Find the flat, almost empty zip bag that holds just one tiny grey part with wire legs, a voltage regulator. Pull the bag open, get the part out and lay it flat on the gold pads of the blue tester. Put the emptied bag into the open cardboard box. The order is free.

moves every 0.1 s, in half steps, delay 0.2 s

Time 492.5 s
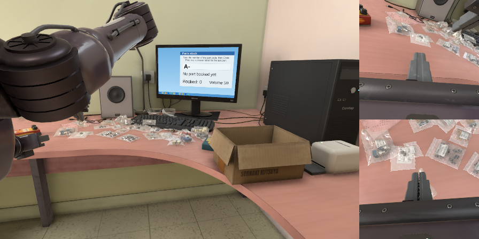C515 R398555447493575565600500510001e470475387 L377565423508518598597474497000e302568331

hold
hold
hold
hold
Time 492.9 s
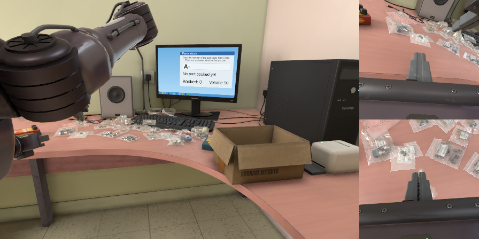C515 R398555447493575565600500510001e470475387 L377565423508518598597474497000e302568331

hold
hold
hold
hold
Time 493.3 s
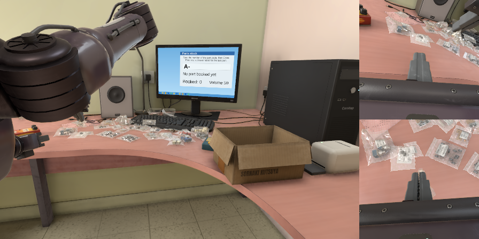C515 R398555447494575565600500510001e470475387 L377565423508518598597474497000e302568331

hold
hold
hold
hold
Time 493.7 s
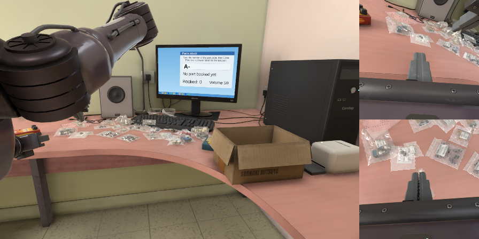C515 R398555447493575565600500510001e470475387 L377565423508518598597474497000e302568331

hold
hold
hold
hold
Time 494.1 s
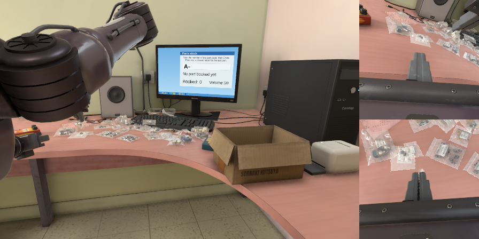C515 R398555447493575565600500510001e470475387 L377565423508518598597474497000e302568331

hold
hold
hold
hold
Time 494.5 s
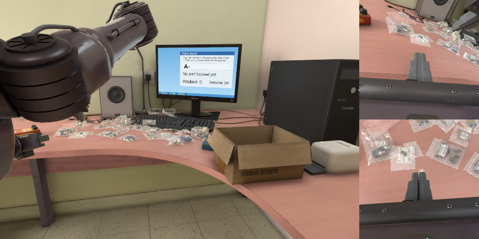C515 R398555447493575565600500510001e470475387 L377565423508518598597474497000e302568331

hold
hold
hold
hold
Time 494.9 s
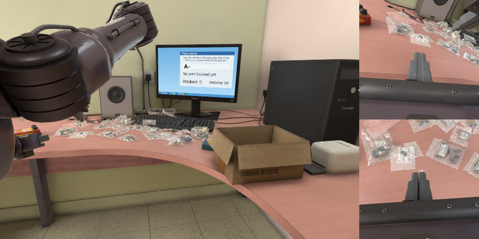C515 R398555447493575565600500510001e470475387 L377565423508518598597474497000e302568331

hold
hold
hold
hold
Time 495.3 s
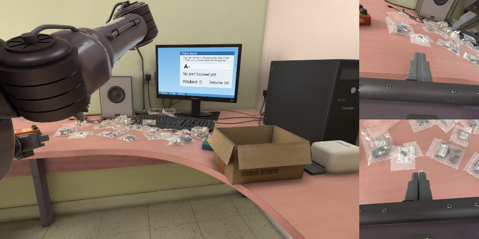C515 R398555447493575565600500510001e470475387 L377565423508518598597474497000e302568331

hold
hold
hold
hold
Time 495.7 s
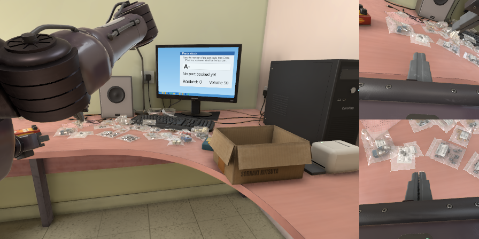C515 R398555447493575565600500510001e470475387 L377565423508518598597474497000e302568331

hold
hold
hold
hold
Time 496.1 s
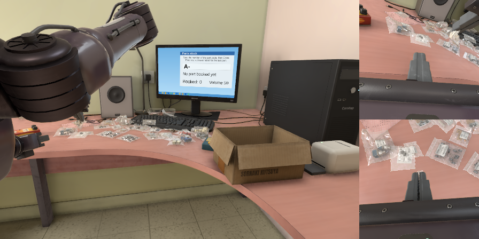C515 R398555447493575565600500510001e470475387 L377565423508518598597474497000e302568331

hold
hold
hold
hold
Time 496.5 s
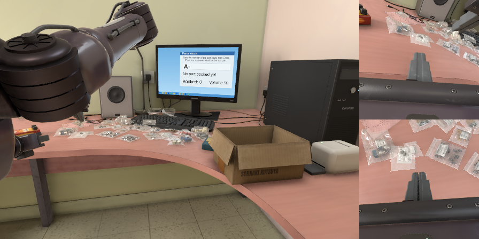C515 R398555447493575565600500510001e470475387 L377565423508518598597474497000e302568331

hold
hold
hold
hold
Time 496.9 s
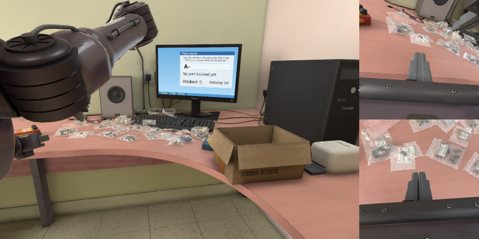C515 R398555447493575565600500510001e470475387 L377565423508518598597474497000e302568331

hold
hold
hold
hold
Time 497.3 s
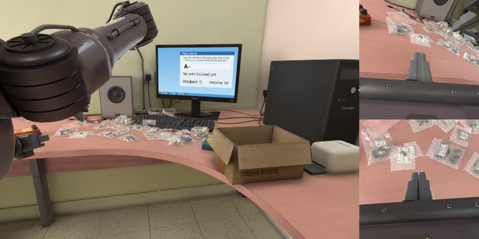C515 R398555447493575565600500510001e470475387 L377565423508518598597474497000e302568331

hold
hold
hold
hold
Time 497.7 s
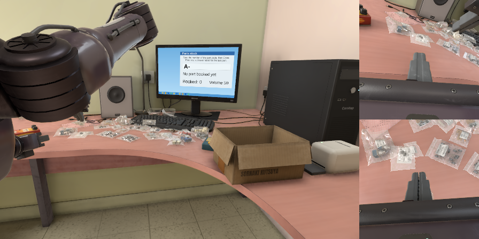C515 R398555447493575565600500510000e470475387 L377565423508518598597474497000e302568331

hold
hold
hold
hold
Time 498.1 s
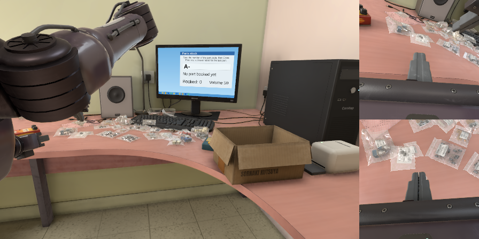C515 R398555447493575565600500510000e470475387 L377565423508518598597474497000e302568331

hold
hold
hold
R500494498 L500494498
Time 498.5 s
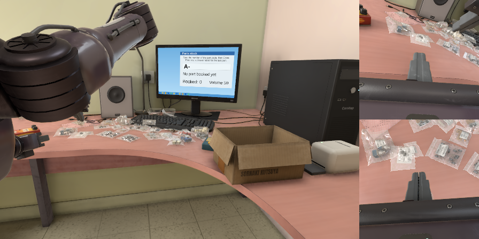C515 R398555447493575565600500510000e470475387 L377565423508518598597474497000e302568331

R500484498e500488502 L500484498e500484502
R500470498e500474502 L500470498e500468502
R500460498e500464502 L500460498e500460502
R500452498e500460500 L500452498e502460502
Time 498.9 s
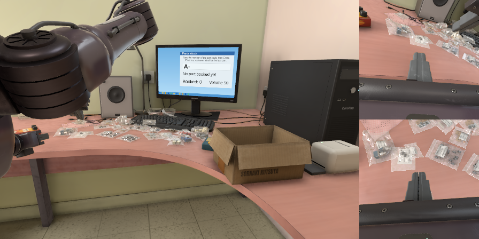C515 R398552447493575565600500510000e470471387 L377562423508518598597474497000e302565331

R500448498e500458498 L500448498e502460504
R502454498e500460500 L500454498e502460504
R502460498e500464502 L500460498e500460502
R500464498e498464502 L500464498e500460500
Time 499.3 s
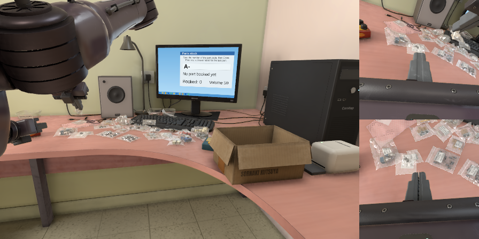C515 R399541447493575565600500510000e471462387 L377551423508518598597474497000e303556331

R500462498e498464502 L500462498e500460500
R500460498e498464502 L500460498e500460502
R500460498e498464502 L500460498e500460502
R500462498e498464502 L500462498e500460502
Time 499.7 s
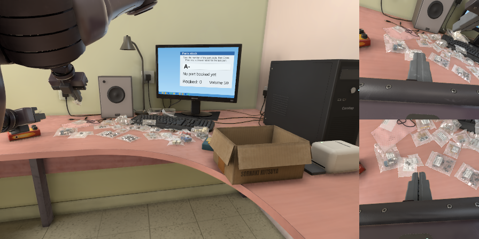C515 R399532447494575565600500510000e471453387 L377542423508518598597474497000e303547331

R500460498e498464502 L500460498e500460502
R500460498e498464502 L500460498e500460502
R500460498e498464502 L500460498e500460500
R500462498e498464502 L500462496e500460500
